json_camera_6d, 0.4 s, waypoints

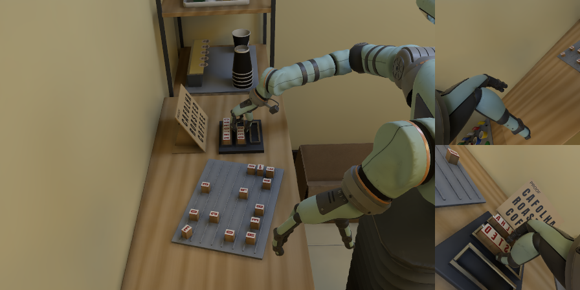R 76 -51 1456, 0 77 63, -100 -1 2, 11, tips 12 23 104, 13 55 105, 6 38 52. L 139 142 635, 6 78 62, 100 -3 -6, 81, tips 13 10 103, 18 -89 104, 3 -89 105. Base. Camera 903, -6 -78 -62
{"right": {"position": [0.076, -0.051, 1.456], "rotation": [-0.023, 0.632, -0.775, -1.000, -0.014, 0.019], "gripper": 0.011, "thumb": [0.012, 0.023, 0.104], "index": [0.013, 0.055, 0.105], "middle": [0.006, 0.038, 0.052]}, "left": {"position": [0.139, 0.142, 0.635], "rotation": [0.026, -0.621, 0.784, 0.998, -0.030, -0.057], "gripper": 0.081, "thumb": [0.013, 0.010, 0.103], "index": [0.018, -0.089, 0.104], "middle": [0.003, -0.089, 0.105]}, "base": [0.000, 0.000, 0.000]}

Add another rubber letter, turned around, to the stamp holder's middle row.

{"right": {"position": [0.075, -0.056, 1.452], "rotation": [-0.016, 0.614, -0.789, -0.999, 0.024, 0.039], "gripper": 0.019, "thumb": [0.012, 0.017, 0.104], "index": [0.013, 0.060, 0.105], "middle": [0.006, 0.037, 0.057]}, "left": {"position": [0.140, 0.142, 0.635], "rotation": [0.027, -0.621, 0.784, 0.998, -0.029, -0.057], "gripper": 0.081, "thumb": [0.013, 0.010, 0.103], "index": [0.018, -0.089, 0.104], "middle": [0.003, -0.089, 0.105]}, "base": [0.000, 0.000, 0.000]}
